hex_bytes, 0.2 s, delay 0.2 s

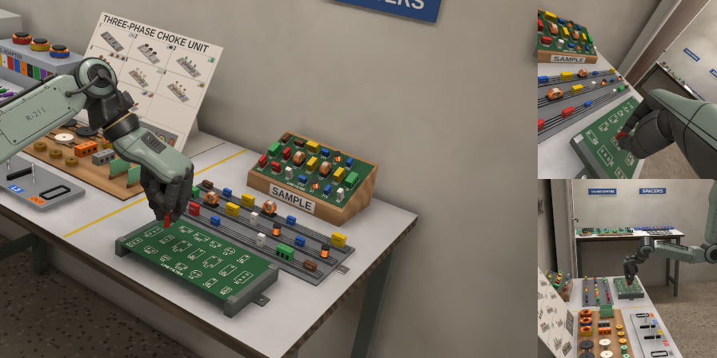R -119 544 912, 6 100 0, 96 -6 -26, 0, tips 20 45 148, 23 68 150, 8 54 75, -13 51 67. Base. Camera 628, 5 45 89, 99 -12 0

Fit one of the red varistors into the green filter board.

73C77A84F8017EB9CFFFF800800800800800800800800800800800800800800800
